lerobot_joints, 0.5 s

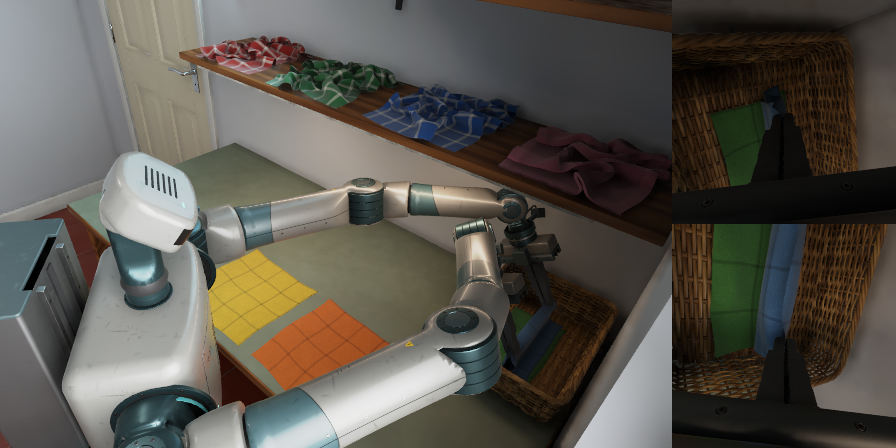R joints 102 -5 -105 62 -101 99 -151, 744 0 877, 30 -46 -83, 48 -68 55, 2. L joints 89 18 -80 45 95 -65 61, 905 115 877, 38 -42 -83, 48 -68 56, 2. Torso joints 542. Base. Camera 208 -545 1647, 20 79 -58, 98 -21 4
{"right_j1.pos": 101.7, "right_j2.pos": -4.9, "right_j3.pos": -104.8, "right_j4.pos": 62.3, "right_j5.pos": -101.1, "right_j6.pos": 99.2, "right_j7.pos": -150.6, "right_grip.pos": 2, "left_j1.pos": 89.5, "left_j2.pos": 18.1, "left_j3.pos": -79.6, "left_j4.pos": 45.1, "left_j5.pos": 95.3, "left_j6.pos": -64.7, "left_j7.pos": 60.6, "left_grip.pos": 1, "t1.pos": 542.4, "forward.pos": 0.0, "left.pos": 0.0, "turn_left.pos": 0.0}

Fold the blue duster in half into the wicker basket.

{"right_j1.pos": 100.8, "right_j2.pos": -4.9, "right_j3.pos": -104.1, "right_j4.pos": 62.9, "right_j5.pos": -100.4, "right_j6.pos": 98.6, "right_j7.pos": -149.7, "right_grip.pos": 0, "left_j1.pos": 89.2, "left_j2.pos": 18.8, "left_j3.pos": -80.3, "left_j4.pos": 46.1, "left_j5.pos": 94.6, "left_j6.pos": -65.8, "left_j7.pos": 61.3, "left_grip.pos": 0, "t1.pos": 542.4, "forward.pos": 0.0, "left.pos": 0.0, "turn_left.pos": 0.0}
